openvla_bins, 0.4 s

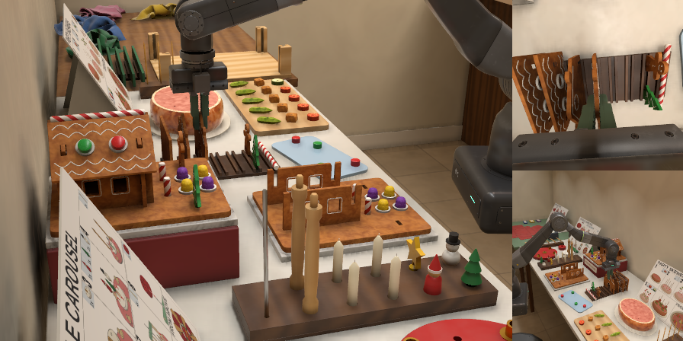R -115 -98 1391, 0 92 40, 97 -10 23, 6. Base. Camera 580, 0 -91 -40

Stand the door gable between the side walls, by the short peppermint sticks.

150 107 99 128 128 128 16 128 128 128
